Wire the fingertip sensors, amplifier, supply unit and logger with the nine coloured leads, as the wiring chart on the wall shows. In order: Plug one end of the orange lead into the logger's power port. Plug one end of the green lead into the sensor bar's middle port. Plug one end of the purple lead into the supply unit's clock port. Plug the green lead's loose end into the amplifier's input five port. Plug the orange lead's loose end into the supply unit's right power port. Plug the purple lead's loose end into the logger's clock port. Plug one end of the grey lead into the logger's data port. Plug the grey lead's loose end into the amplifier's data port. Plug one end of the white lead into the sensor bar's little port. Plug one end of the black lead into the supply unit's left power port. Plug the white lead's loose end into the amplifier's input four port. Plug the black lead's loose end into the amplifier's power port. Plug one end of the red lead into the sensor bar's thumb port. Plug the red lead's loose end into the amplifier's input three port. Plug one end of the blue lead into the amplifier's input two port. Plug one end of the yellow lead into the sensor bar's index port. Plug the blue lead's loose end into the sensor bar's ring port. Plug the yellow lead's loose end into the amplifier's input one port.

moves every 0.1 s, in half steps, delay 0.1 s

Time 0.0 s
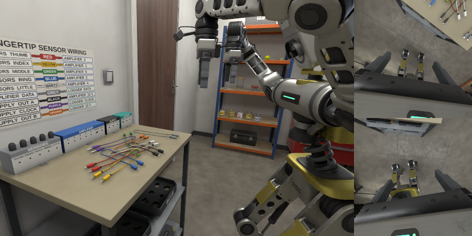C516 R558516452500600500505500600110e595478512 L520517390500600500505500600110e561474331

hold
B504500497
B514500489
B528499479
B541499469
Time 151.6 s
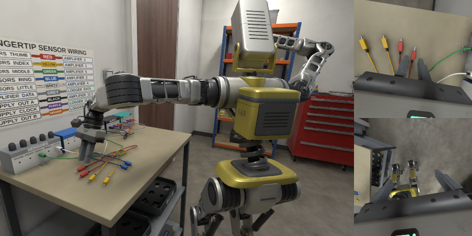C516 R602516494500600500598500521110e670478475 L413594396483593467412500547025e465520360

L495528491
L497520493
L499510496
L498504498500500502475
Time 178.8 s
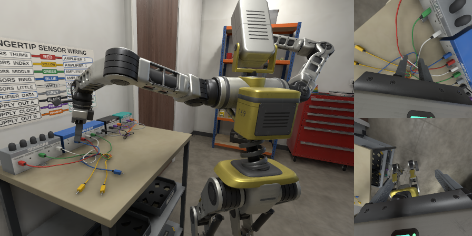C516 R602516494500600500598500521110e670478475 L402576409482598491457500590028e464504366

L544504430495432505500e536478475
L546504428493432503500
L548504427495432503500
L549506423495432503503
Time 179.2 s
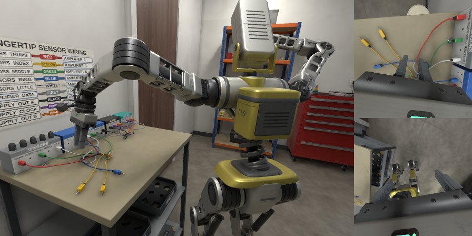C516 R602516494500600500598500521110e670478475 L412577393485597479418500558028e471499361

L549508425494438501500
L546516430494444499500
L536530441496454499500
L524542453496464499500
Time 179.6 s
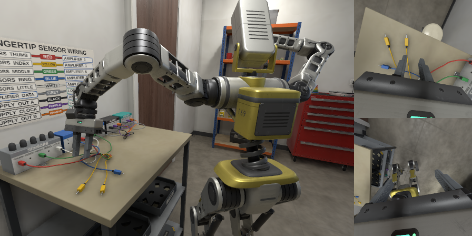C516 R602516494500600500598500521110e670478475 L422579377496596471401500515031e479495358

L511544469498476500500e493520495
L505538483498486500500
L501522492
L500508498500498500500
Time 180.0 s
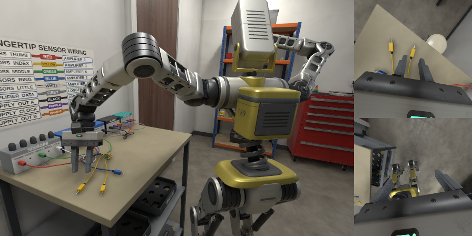C516 R602516494500600500598500521110e670478475 L425588370502595469400500495031e478498356

hold
hold
L501516496500504500496
L501534494500508500494
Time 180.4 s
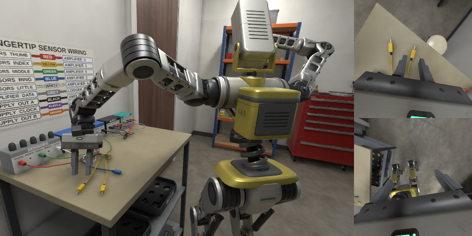C516 R602516494500600500598500521110e670478475 L425589370502595469400500494031e478499357

L501540492500508500500
L502536490500506502500
L502530490
L501522494
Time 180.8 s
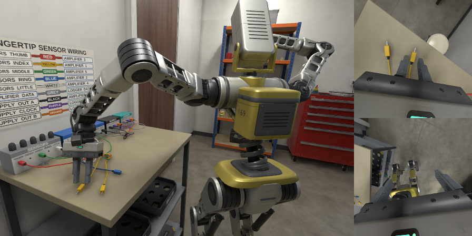C516 R602516494500600500598500521110e670478475 L426597368500595469400500499025e476501357

L498512498
L500504498500500500475
hold
hold
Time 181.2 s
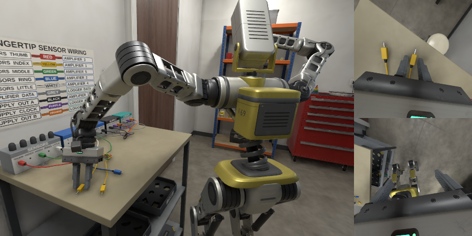C516 R602516494500600500598500521110e670478475 L426600367500595469400500499013e475502357

hold
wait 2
L500480500
L498460502500502500500
L496452501500510500500
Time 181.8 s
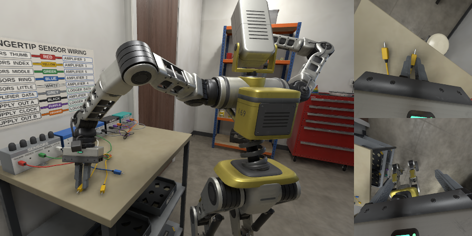C516 R602516494500600500598500521110e670478475 L426598367500595469400500499012e476502356

L493452503500520500500
L485448506500532498500e521484493
L474446510500542498500e519488495
L459448518500552500500e511492498
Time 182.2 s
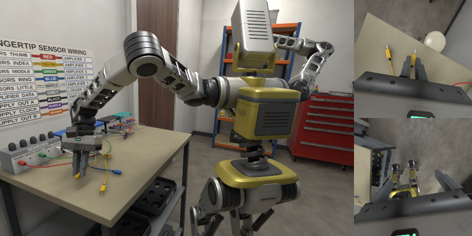C516 R602516494500600500598500521110e670478475 L424588368496595470401500514012e480497355

L448452524500562500500
L441460527500566500500
L437470528500568500500
L434476530500570502500
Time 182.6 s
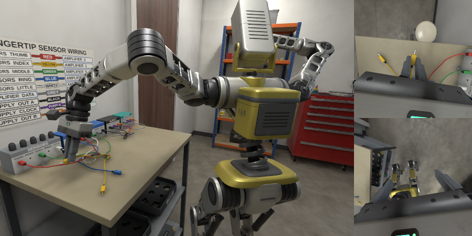C516 R602516494500600500598500521110e670478475 L414577372484595474416500554012e481496355

L436482532500572502500
L436490532500572500500
L436500532500572500500
L434508534500570500500
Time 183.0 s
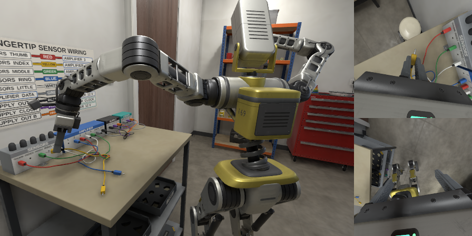C516 R602516494500600500598500521110e670478475 L400573379473595486454500589012e477500356

L436516534500570500500
L440526533500566502500
L447536530500560502500
L460544522500550502500
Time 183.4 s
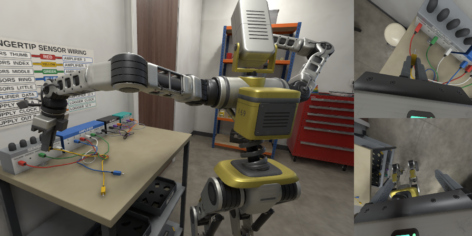C516 R602516494500600500598500521110e670478475 L386577386469595501503500600012e469509359

L471550516500540500500
L474544512500528500500
L470536511498516502500
L470528511498508502500
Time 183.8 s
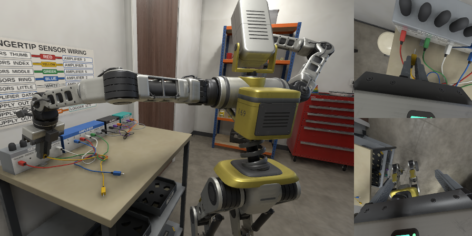C516 R602516494500600500598500521110e670478475 L379587390471595511533499594012e462518364

L474518510
L483508505
hold
L500500500
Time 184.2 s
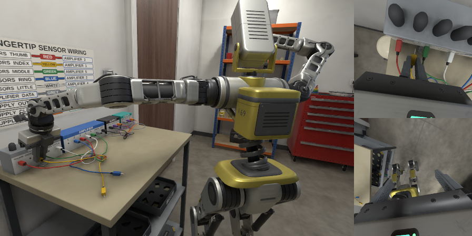C516 R602516494500600500598500521110e670478475 L373591392471595511536500593012e458522369

hold
L500500500
L496500497
L493500495
L491500494
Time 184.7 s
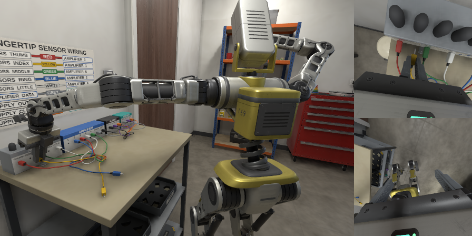C516 R602516494500600500598500521110e670478475 L373591392471595511536500593012e457522369

L488500496
L488500498
L489500502
L491500505
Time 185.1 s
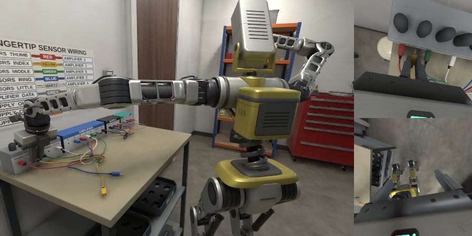C516 R602516494500600500598500521110e670478475 L371591391471595511536500593012e456523371

L491500505
L489500504502500502500
L487498504
L485498504
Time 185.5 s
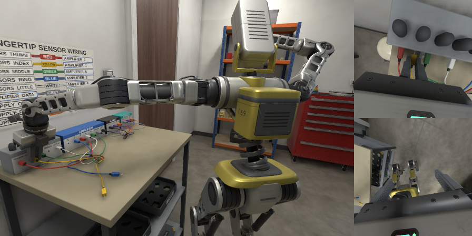C516 R602516494500600500598500521110e670478475 L369591392471595511536500593012e455523373

L483498505
L483498505
L481498507
L479498507
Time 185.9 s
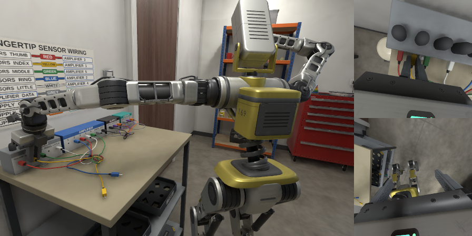C516 R603516494500600500598500521110e670478475 L368591392472595511537500593012e453524376

L481498507
hold
hold
L491500503
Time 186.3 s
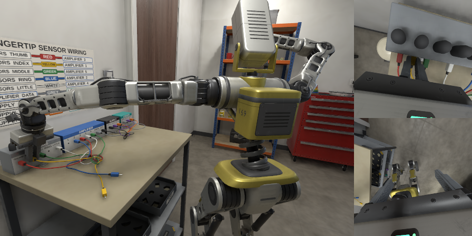C516 R603516494500600500598500521110e670478475 L367591393473596511537500593012e452525378

L498500500501498506510
L500498500
hold
L500500498
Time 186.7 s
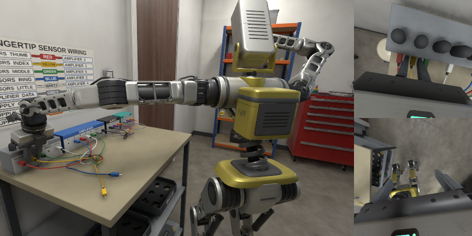C516 R602516494500600500598500521110e670478475 L367591393471595511536500593022e453524376

L500498498
L505482497
L511464496500502500500
L517456495500506500500
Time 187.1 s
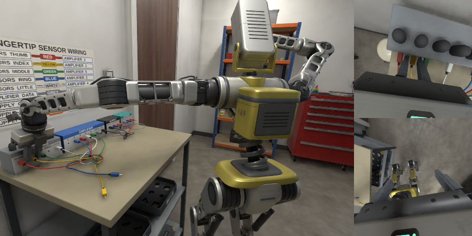C516 R602516494500600500598500521110e670478475 L367589393470595511536500593022e454523375

L521456495500512500500
L527460496500524500500
L537464496500536498500
L551474498500548498500
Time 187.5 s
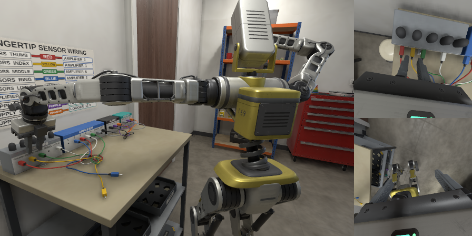C516 R602516494500600500598500521110e670478475 L371581392471595513542501591022e458520369

L561484498500558500500
L567492499500566500500
L569500499500572498503
L569504499500574498500
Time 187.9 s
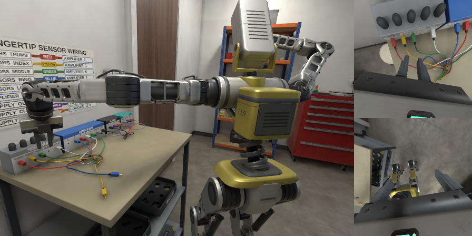C516 R602516494500600500598500521110e670478475 L384576391479595524577501564022e465520360

L567504499500572498500
L563502498500572498500
L561502498500572498500
L561504496500572500500
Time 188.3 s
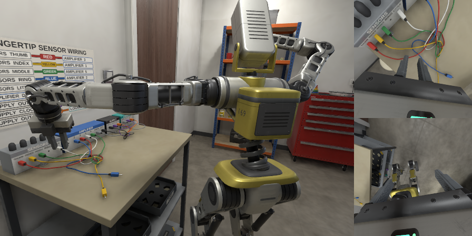C516 R602516494500600500598500521110e670478475 L399577391495595531599500515025e471522356

L562504494500572500504
L561502496500574500500
L562502494500574500505
L562502494500572498500
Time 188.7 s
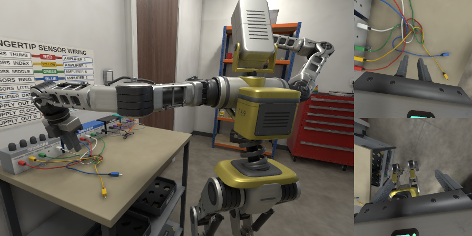C516 R602516494500600500598500521110e670478475 L412577390511595529593500462025e475523353

L564504492500572498500
L566504490500572500500
L568506491500572500500
L566512492500568500500
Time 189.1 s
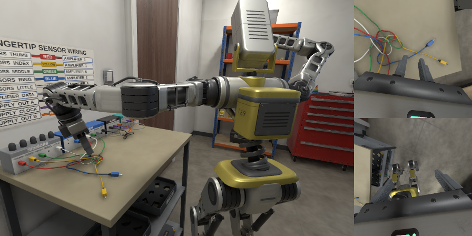C516 R602516494500600500598500521110e670478475 L426578388525595519560500420030e479523350

L560522491500562500500e524488488
L548532493500552500500e517478493
L535538496500542500500
L525538498500528498500
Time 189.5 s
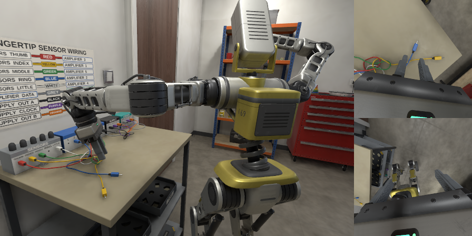C516 R602516494500600500598500521110e670479475 L438582386530595506518500402030e484520348

L514532498500516498500
L506520499500508500500
hold
hold
